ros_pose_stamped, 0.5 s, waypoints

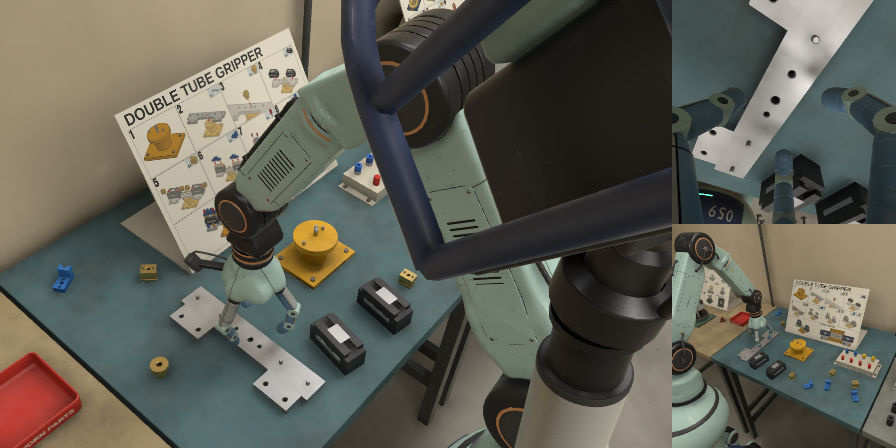R 410 0 49, -1 0 -100, -3 -100 0, 71, tips 0 -44 147, 38 22 146, -38 22 146. Base. Camera -33 484 889, 39 -61 -69, -79 -60 8
pose: {position: {x: 0.4096, y: 0.0002, z: 0.0489}, orientation: {x: 1.000, y: -0.015, z: -0.004, w: 0.002}}
gripper: {position: 0.0712}
thumb: {thumb_x: 0.0000, thumb_y: -0.0438, thumb_z: 0.1468}
index: {index_x: 0.0378, index_y: 0.0215, index_z: 0.1464}
middle: {middle_x: -0.0378, middle_y: 0.0215, middle_z: 0.1464}
base: {forward: 0.0000, left: 0.0000, turn_left: 0.000}

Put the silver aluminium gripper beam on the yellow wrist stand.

pose: {position: {x: 0.4110, y: -0.0005, z: 0.0100}, orientation: {x: 1.000, y: -0.015, z: -0.003, w: 0.002}}
gripper: {position: 0.0717}
thumb: {thumb_x: 0.0000, thumb_y: -0.0436, thumb_z: 0.1471}
index: {index_x: 0.0381, index_y: 0.0217, index_z: 0.1465}
middle: {middle_x: -0.0381, middle_y: 0.0217, middle_z: 0.1465}
base: {forward: -0.0001, left: -0.0001, turn_left: 0.000}
